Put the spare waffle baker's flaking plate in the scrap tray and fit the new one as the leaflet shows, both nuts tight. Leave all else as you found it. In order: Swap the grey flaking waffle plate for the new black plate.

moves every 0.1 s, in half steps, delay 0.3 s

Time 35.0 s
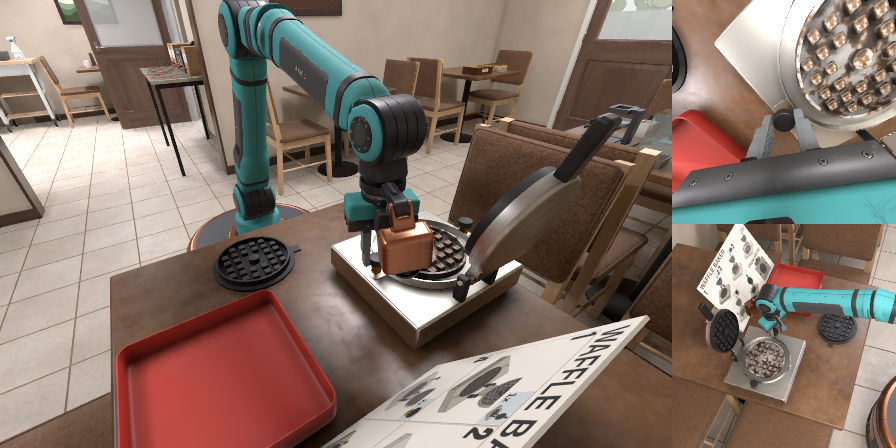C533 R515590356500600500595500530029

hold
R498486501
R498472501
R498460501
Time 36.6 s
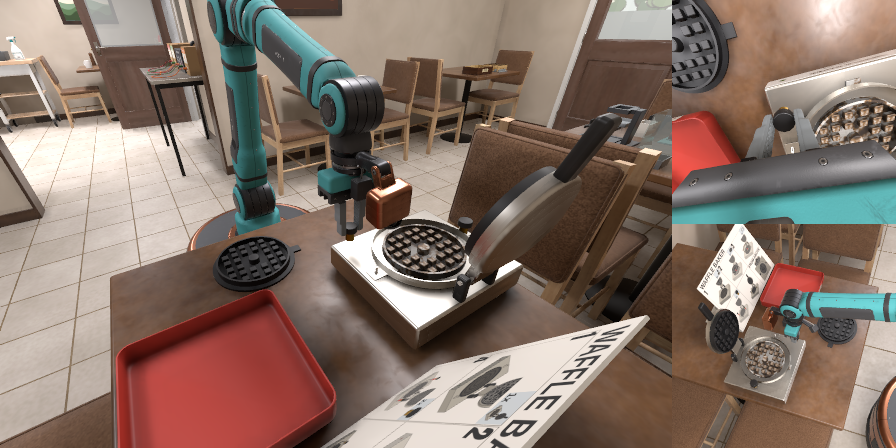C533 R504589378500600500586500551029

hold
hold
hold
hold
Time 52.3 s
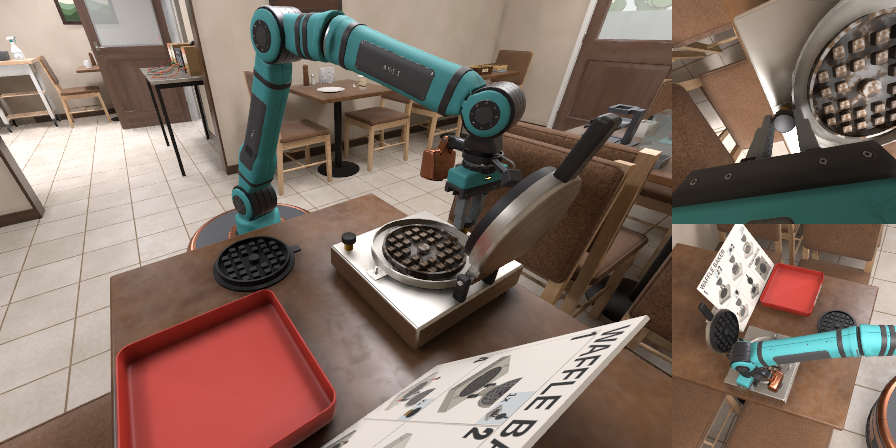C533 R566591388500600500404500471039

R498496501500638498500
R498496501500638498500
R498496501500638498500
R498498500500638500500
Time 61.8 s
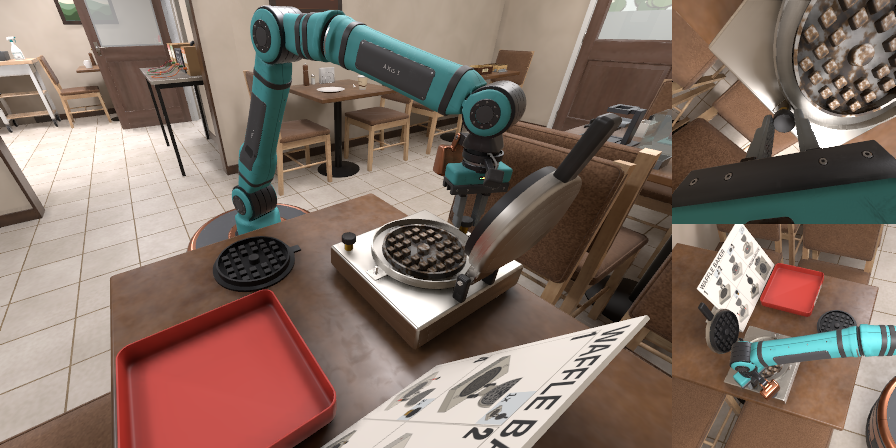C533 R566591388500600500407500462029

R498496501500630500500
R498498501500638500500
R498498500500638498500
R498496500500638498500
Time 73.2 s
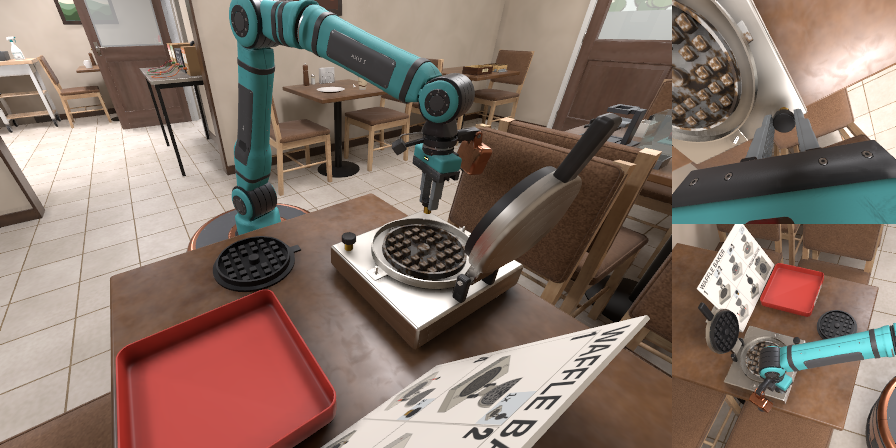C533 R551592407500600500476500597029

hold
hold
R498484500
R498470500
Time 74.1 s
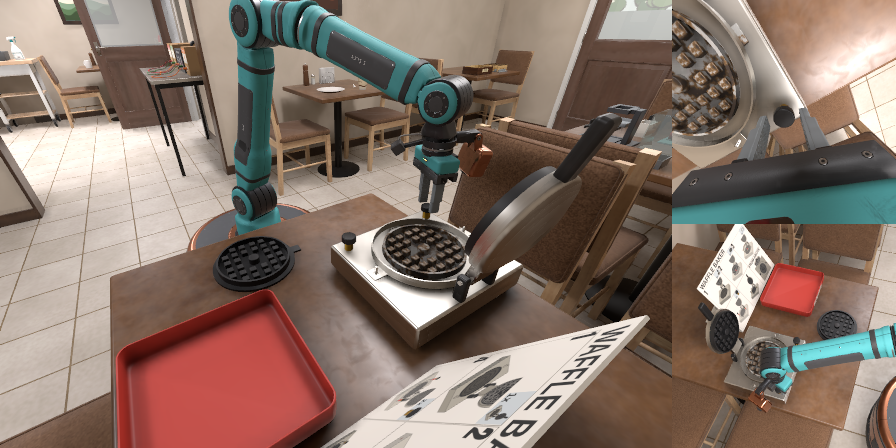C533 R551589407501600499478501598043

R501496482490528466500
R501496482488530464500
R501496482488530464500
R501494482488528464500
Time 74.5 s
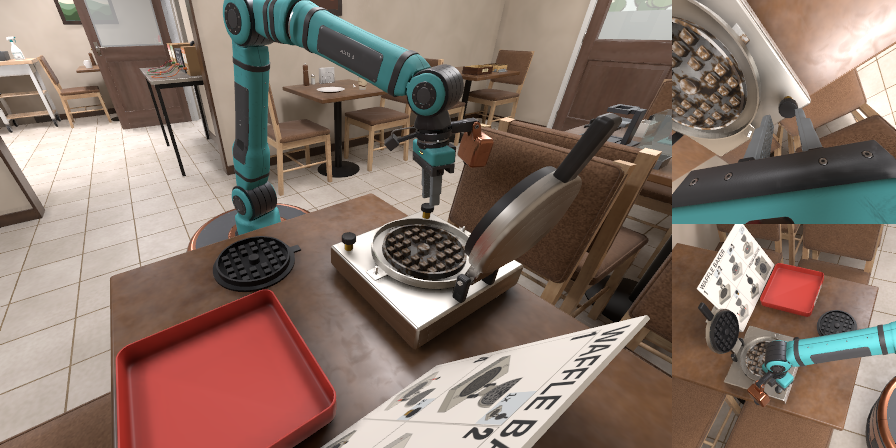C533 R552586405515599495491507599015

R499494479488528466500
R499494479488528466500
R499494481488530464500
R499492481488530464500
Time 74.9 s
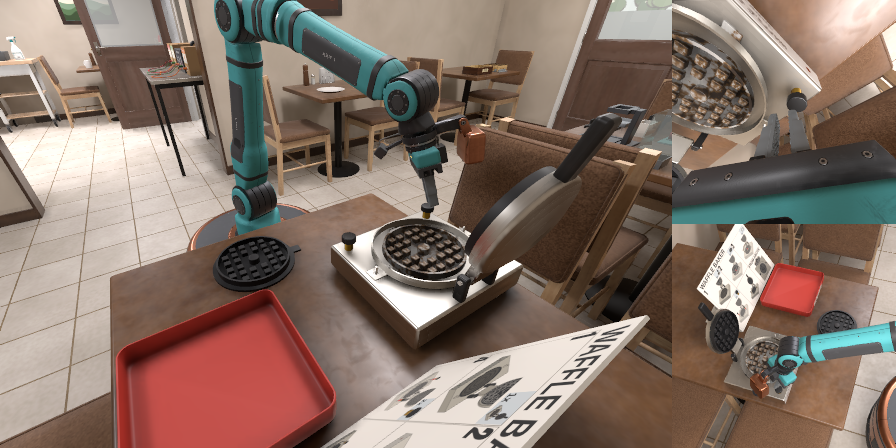C533 R552586401535592483513514598015

R499492481488528464500
R499494481488528466500
R498494483489526468500
R497494487492522473500
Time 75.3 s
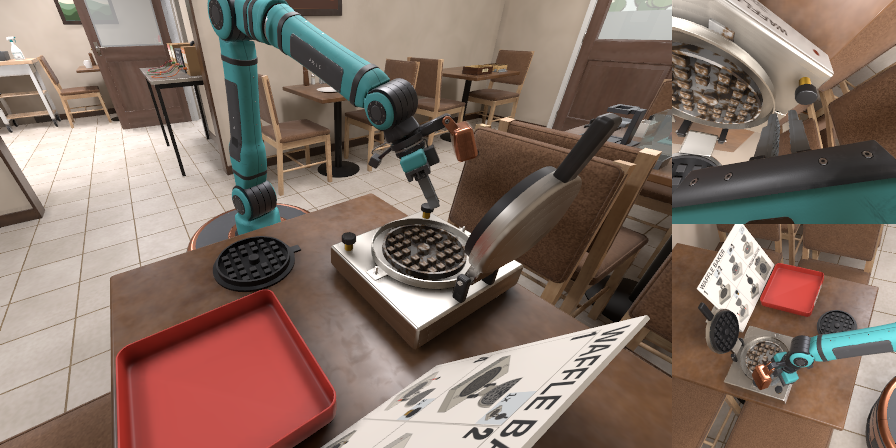C533 R553585398548583471531515594015

R497494489493516480500
hold
hold
hold
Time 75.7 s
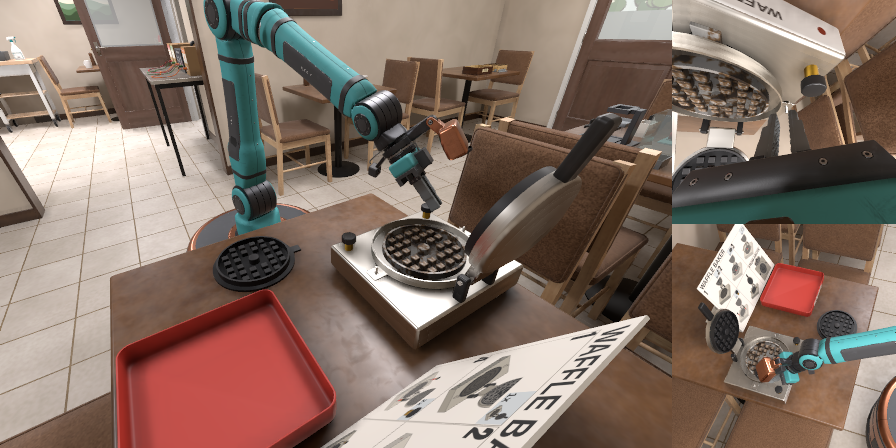C533 R553584395557571459547513587015

hold
hold
hold
R500498502
hold
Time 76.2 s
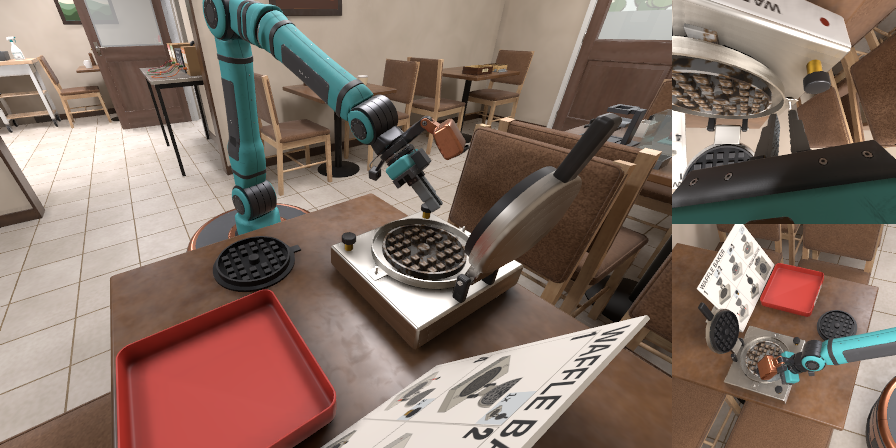C533 R553584394558569456550513586015

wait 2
R505510497
R508524494
R513538491
R513544491
R508540494
R502530499
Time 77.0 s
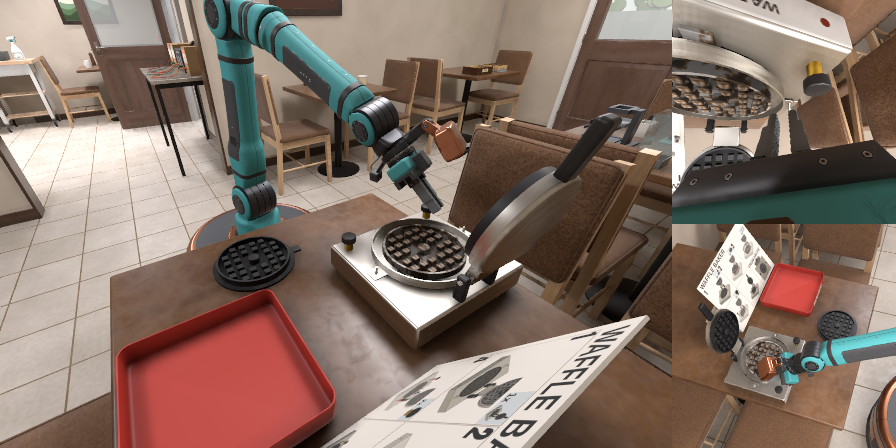C533 R554587394558569456550513586015

hold
R498506501
hold
R498498500500500500486
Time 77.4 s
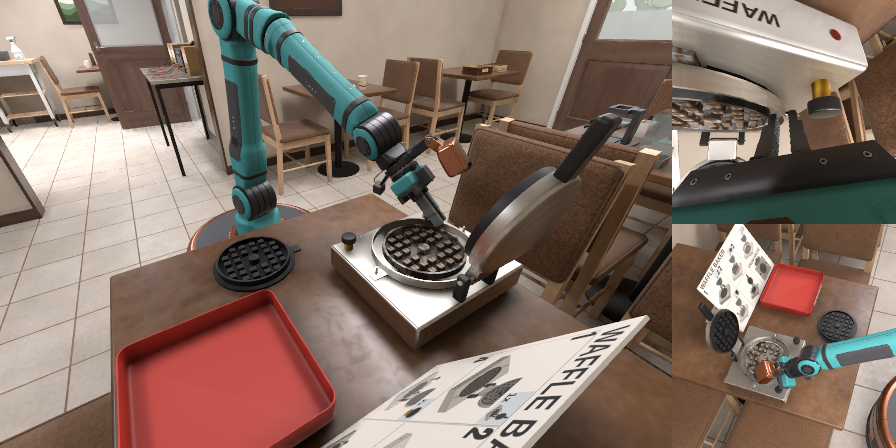C533 R555594393558569456550513586015

hold
hold
hold
hold
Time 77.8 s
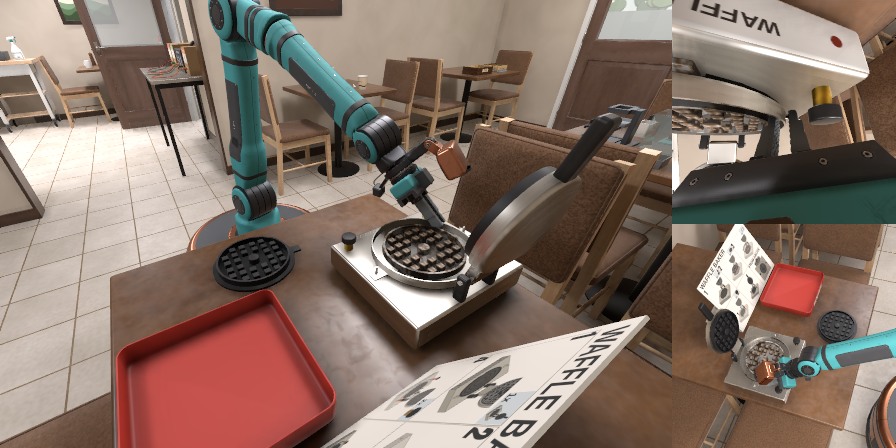C533 R555594393558569456550513586006

hold
R500486502
R500472502
R498456501
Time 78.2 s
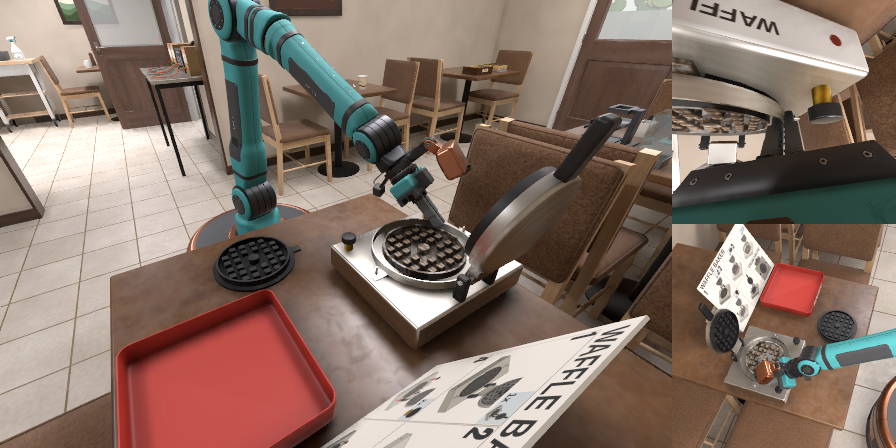C533 R555594393558569457550512586004

R498448501
R496446499
R498448500496500501500
R496462499
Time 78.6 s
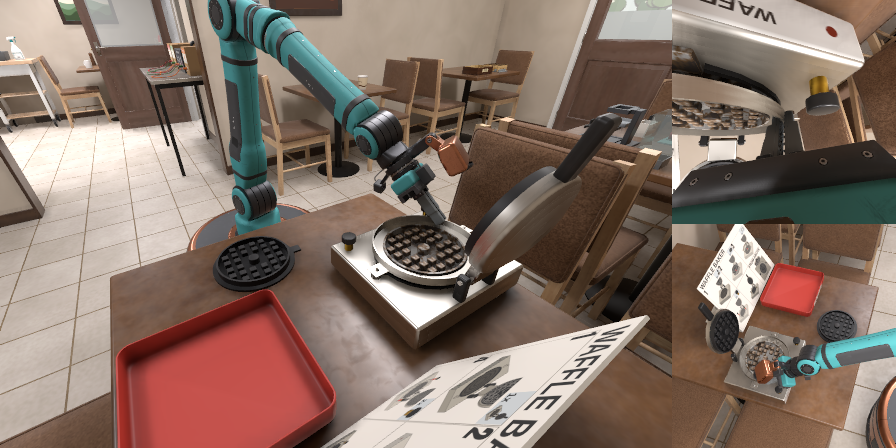C533 R555590393558569457550512586004

hold
hold
hold
hold
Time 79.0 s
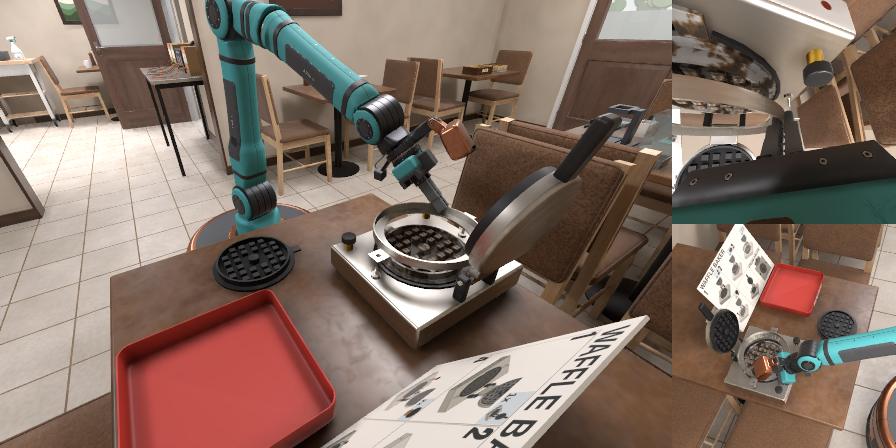C533 R555583393558569457550512586004

hold
R488496515496502501500
R477496535496504501500
R461494562496506501500
R448494582498508501500
R439494596498510500500
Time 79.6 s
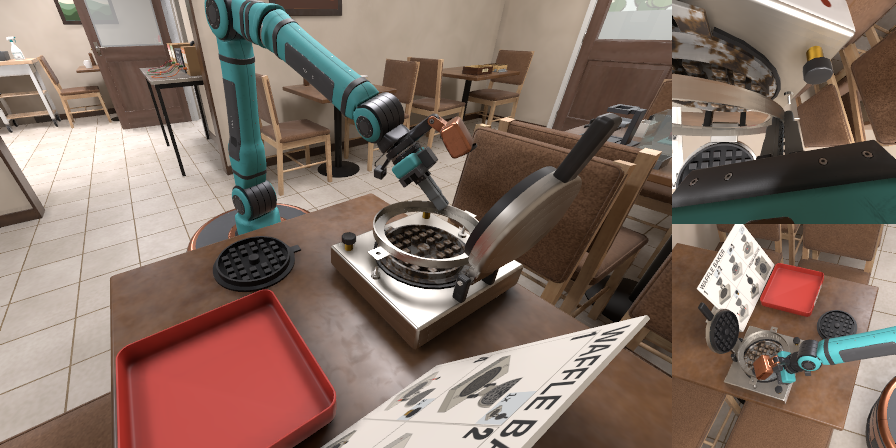C533 R555583394558569456550513585004

R435496603498510500500
R434496605498510500500
R432496606500510502500
R432496606500510502500
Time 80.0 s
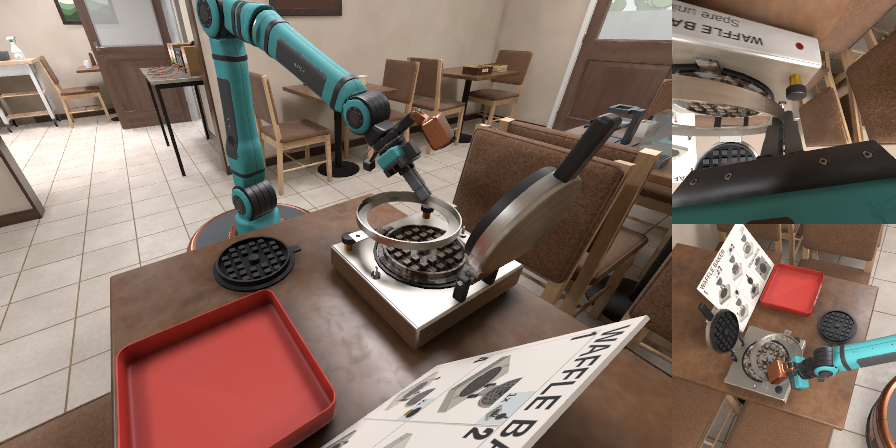C533 R546583408555568452555513582004

R432498606500510502500
R437512604498510501500
R441530592498510501500
R459556566
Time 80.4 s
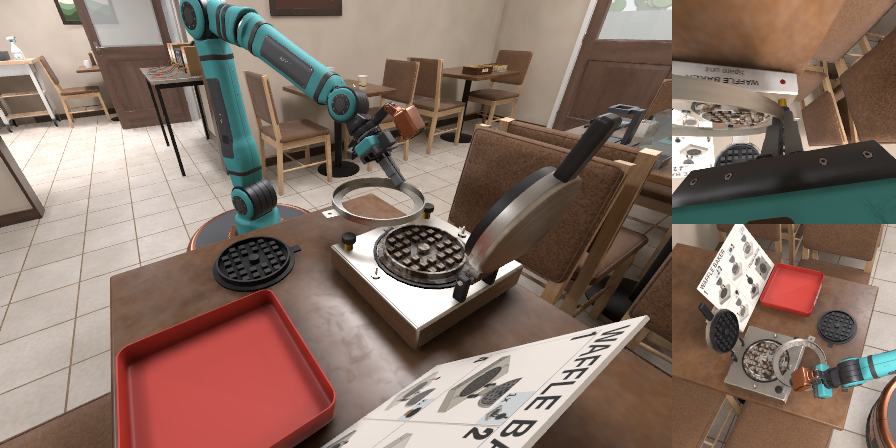C533 R535583427552568449561512579004

R477576535
R490588514500500502500
R497586505
R497576503
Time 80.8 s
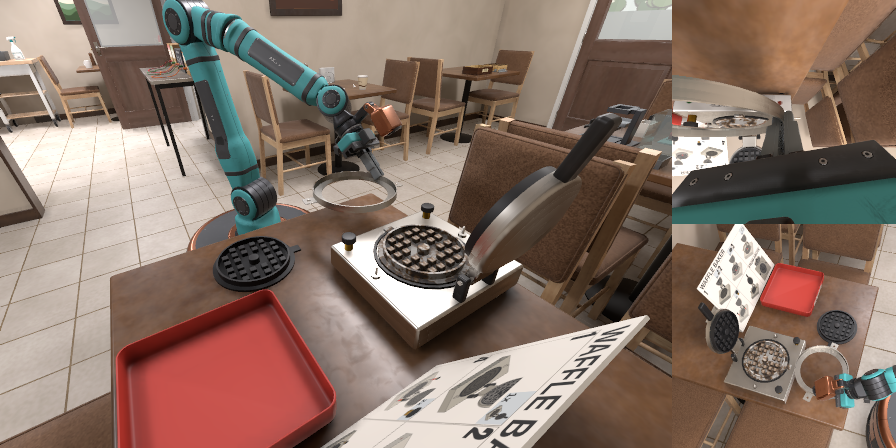C533 R526589441550568446565512575004

R497564503
R498548501
R498536501500500500510
hold
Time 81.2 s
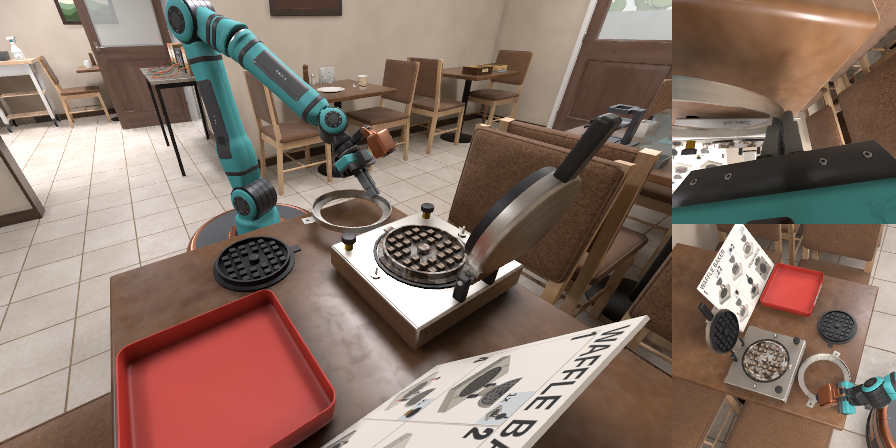C533 R525604442550568447565512575004

R498506501
hold
hold
hold
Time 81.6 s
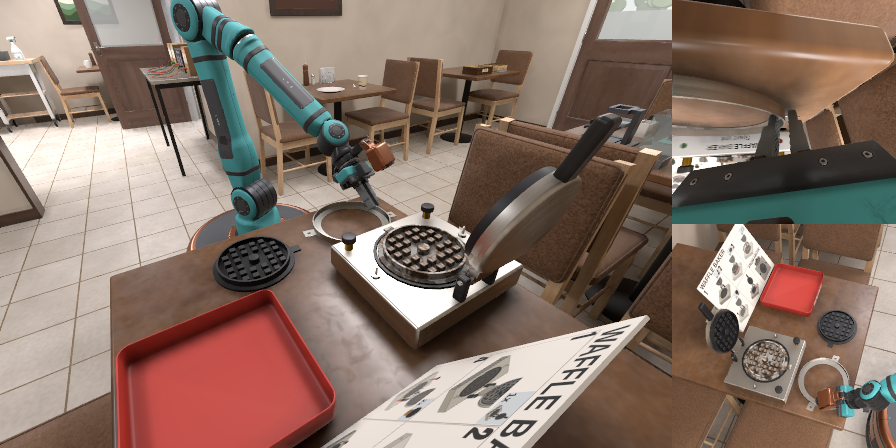C533 R525610442550568447565511575014

R498486500
R498472500
R499456498
R501446494500502500500
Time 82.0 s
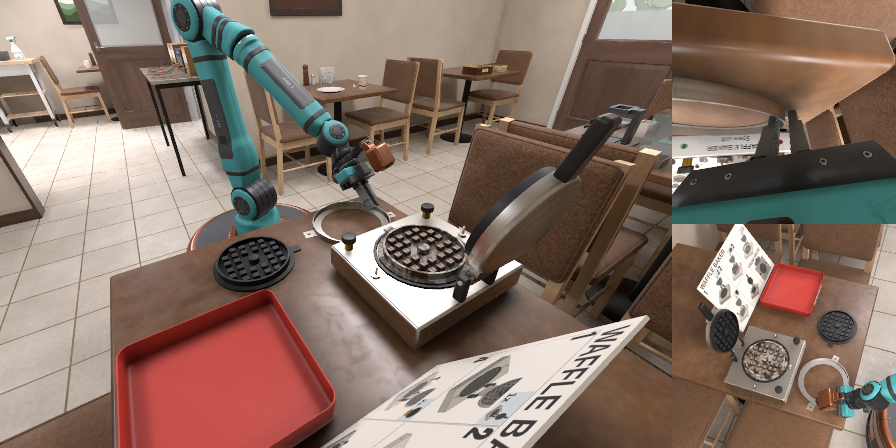C533 R525610442550569447565512575014

R505430479500504498500
R508416459502506499500
R511404441502508499500
R514402427502508499516
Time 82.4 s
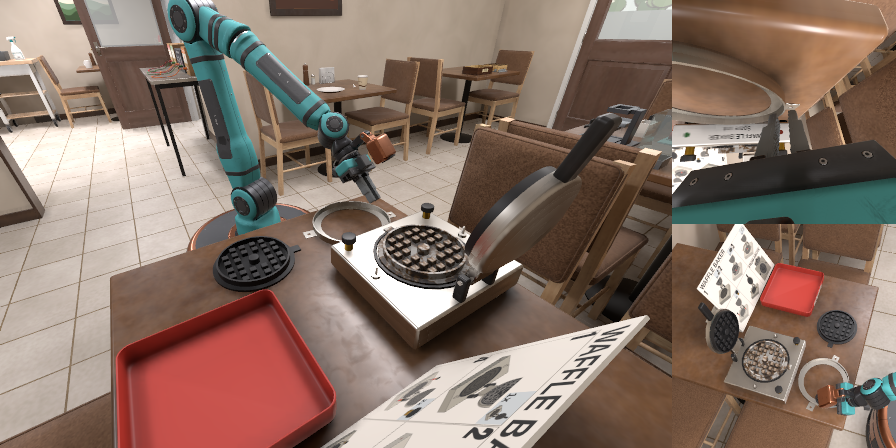C533 R526602441549569446565512575014

R518418412503512497500
R522438398503514495500
R525466387503516495500
R524484380501516496500
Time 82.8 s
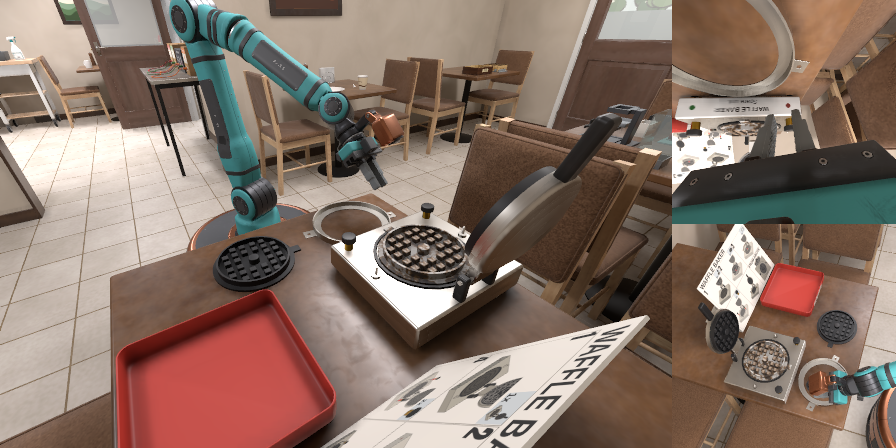C533 R529585426547569445570509571030

R523498376501516496500
R523502376501516496500
R525504376503516495500
R525504376503516495500
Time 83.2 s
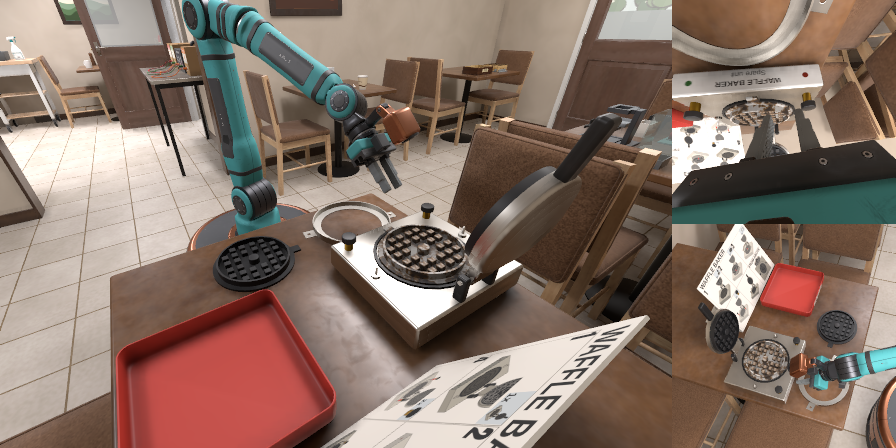C533 R533582408544569443576506565030

R524504380503516495500
R522502390501514496500
R516502411501512496500
R510500436
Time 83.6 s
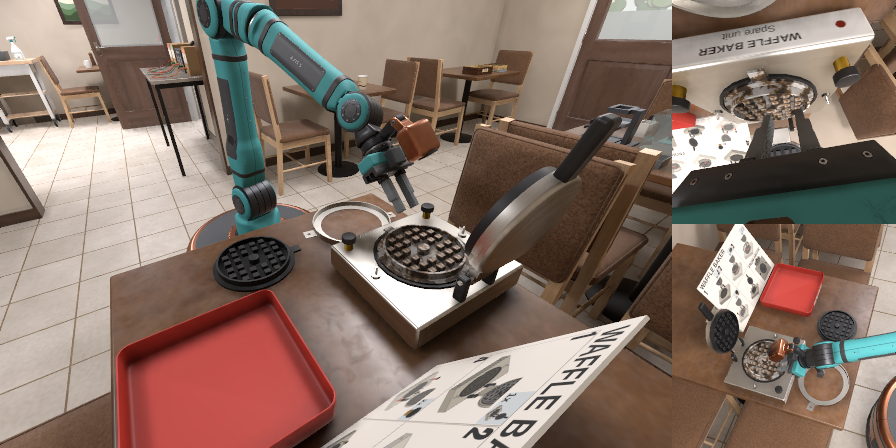C533 R538584384540570441582501557030

R505500464
R502496486498502500500
hold
hold
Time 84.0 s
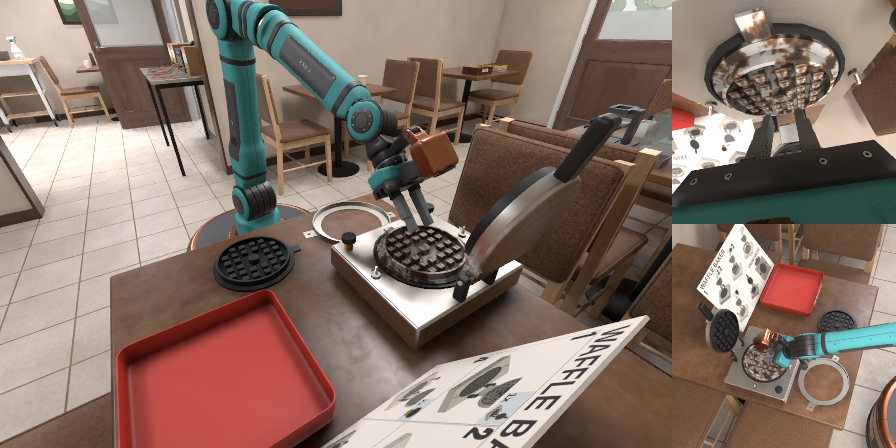C533 R540584374538570439585500553030

hold
R503512497
R506524491
R507540487
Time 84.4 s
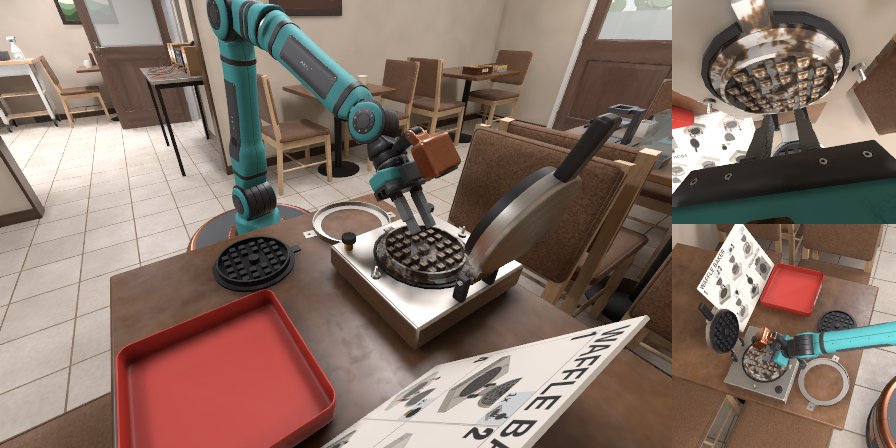C533 R540584373538569439585500553030

R507544487
R504538491
R501530496
R500516500
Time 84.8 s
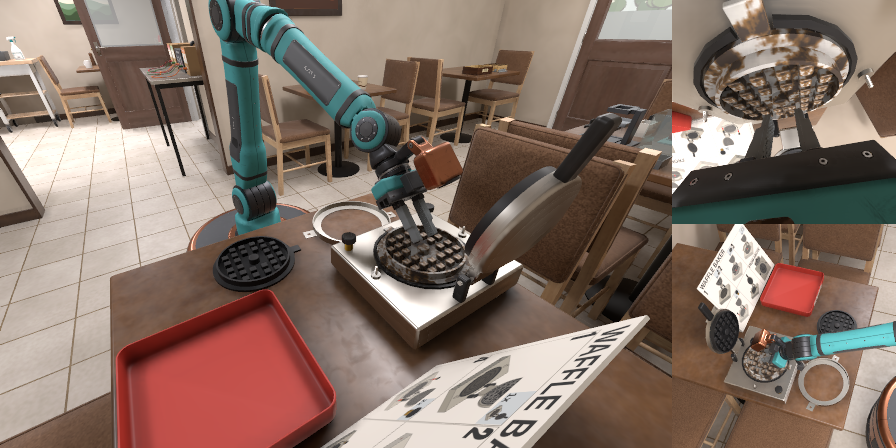C533 R541590371538569439585500553030

hold
hold
R498496501500500500470
hold
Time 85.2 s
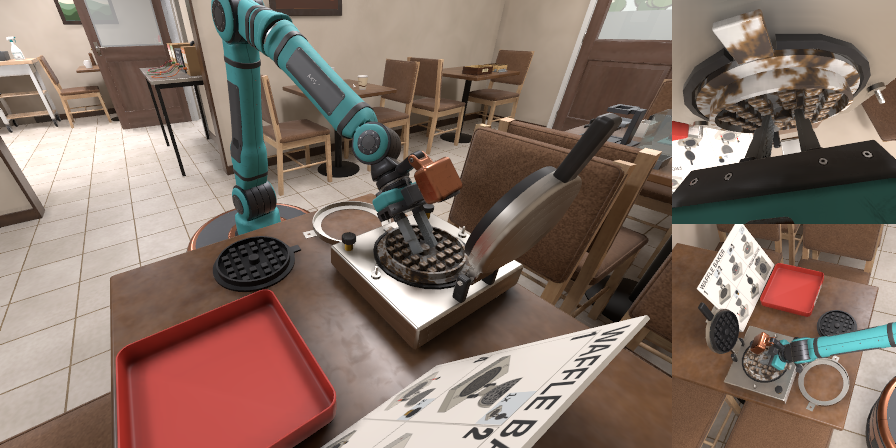C533 R542594371538569439585500553030

hold
hold
hold
hold
R498484500
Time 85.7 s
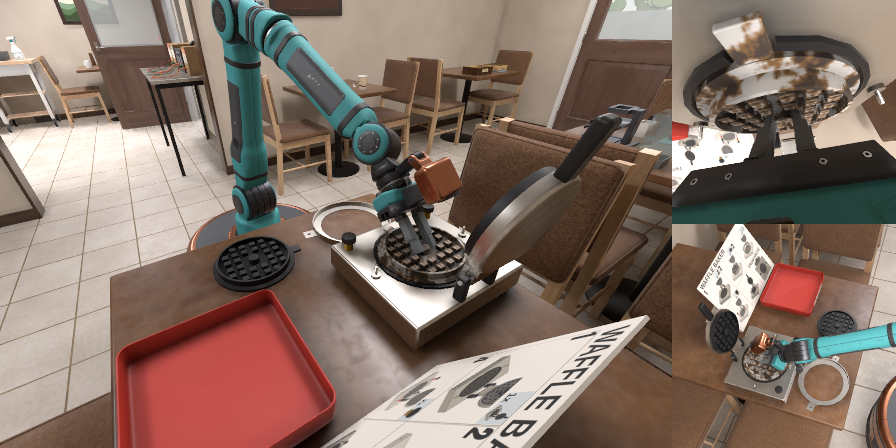C533 R542594371538569439585500553024

R498468500
R494444499
R485430492
R453438474
R422456449
R397476433
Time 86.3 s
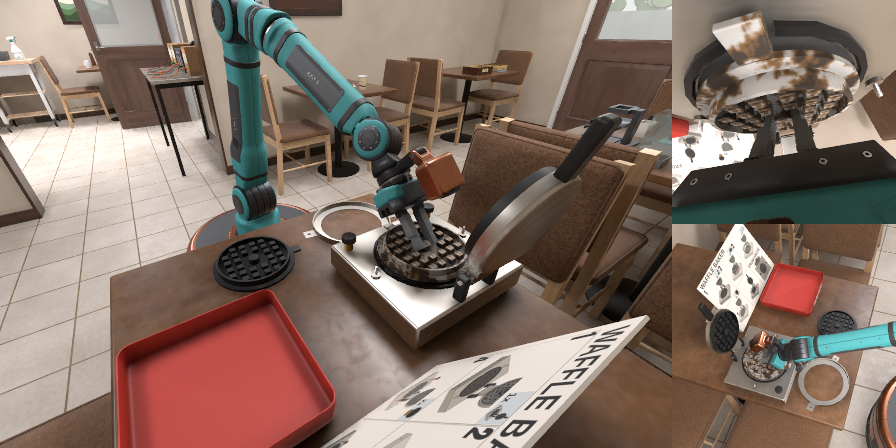C533 R541589370538570439585501553024

R387486424
R385492423
R385494423
R385494423
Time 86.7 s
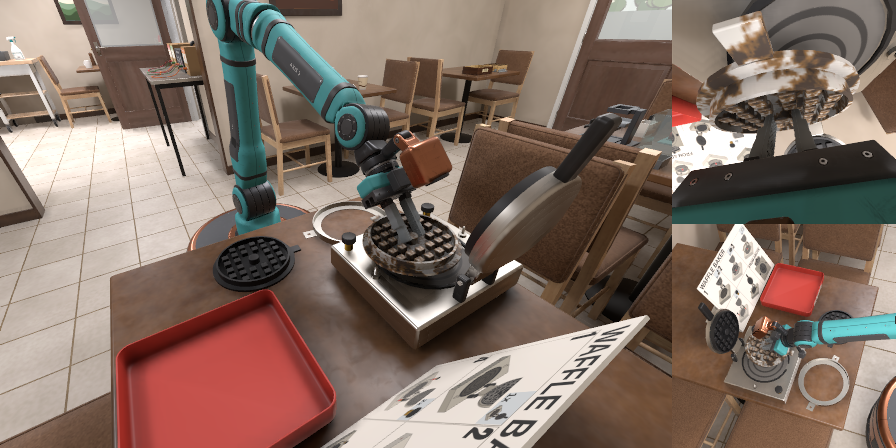C533 R528583361538570439585500553024

R385494423
R385494423
R385494423
R385494423
